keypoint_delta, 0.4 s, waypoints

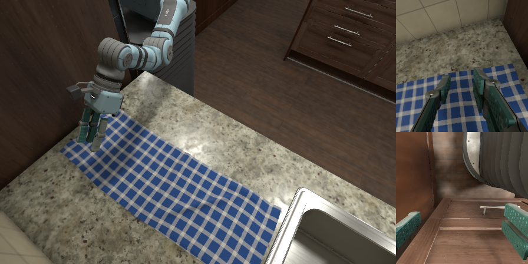R -544 877 1010, 0 100 0, 82 0 -57, 120. L -264 510 289, -35 71 -60, -73 19 66, 37. Camera 1527, 3 85 53, 100 -3 0

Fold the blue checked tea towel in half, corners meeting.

R500500500 L445545497437456533436502531
